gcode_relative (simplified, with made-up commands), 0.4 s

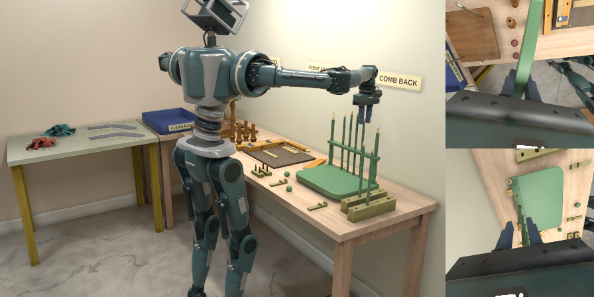R 507 -448 309, -1 -1 -100, -96 27 1, 28. L 453 485 345, 1 -1 -100, -56 -83 0, 19. Base. Camera -1093 -1320 765, 63 71 -31, 74 -67 -3

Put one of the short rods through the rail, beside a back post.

T1 G91 G1 X-39.9 Y-23.7 Z50.7 A0.5 B-0.1 C0.5 S27.9
T2 G91 G1 X0.0 Y0.0 Z0.0 A0.0 B0.0 C0.0 S0.1
